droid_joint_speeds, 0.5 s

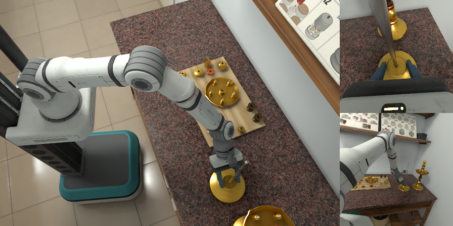R joints 17 62 84 -75 37 -55, 678 -320 58, 14 -65 -75, -98 -22 0, 57. Torso joints 605. Base. Camera 456 -515 1060, 2 45 -89, 100 -8 -2

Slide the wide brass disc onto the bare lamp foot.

[0.00, 0.01, -0.01, 0.00, 0.00, -0.01, 0.38, 0.000, 0.000, 0.000, 0.000]
